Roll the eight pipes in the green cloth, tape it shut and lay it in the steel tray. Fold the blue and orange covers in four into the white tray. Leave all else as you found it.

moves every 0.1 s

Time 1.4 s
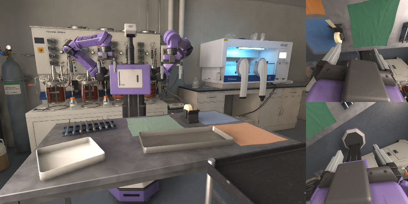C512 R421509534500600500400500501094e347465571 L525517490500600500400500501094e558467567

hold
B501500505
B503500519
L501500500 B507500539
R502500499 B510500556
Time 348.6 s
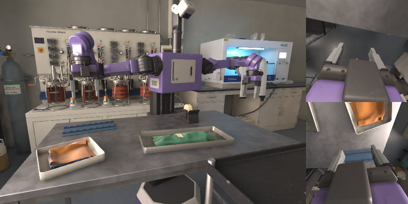C512 R427532423499600500411499454084e415507501 L650547504500600500472500596080e660492587

hold
hold
hold
hold
hold
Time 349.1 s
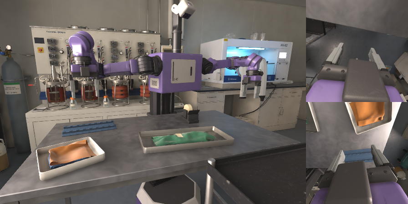C512 R427532423499600500411499454084e415507501 L650547504500600500472500596080e660492587

done
